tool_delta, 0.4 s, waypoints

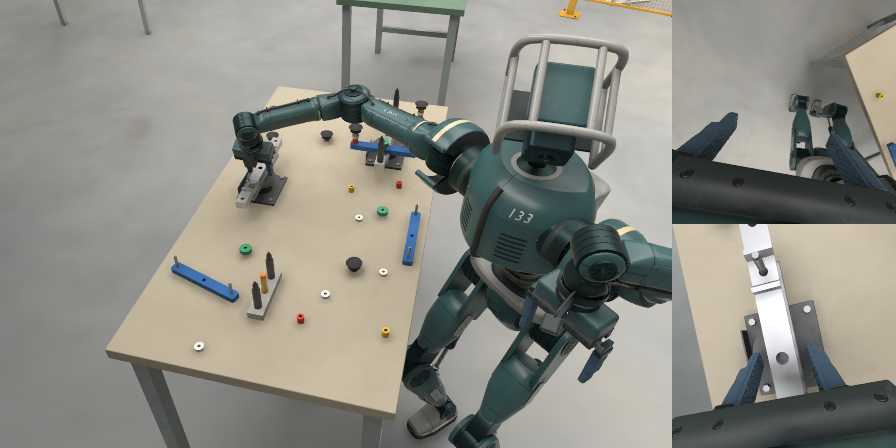R -223 986 1335, 8 94 33, 97 0 -23, 54. L 350 722 513, 0 100 0, -53 0 85, 110. Base. Camera 1065, 0 67 74, 100 -1 0

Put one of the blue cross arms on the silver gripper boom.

R495504456500501500500 L500500500 B500500500
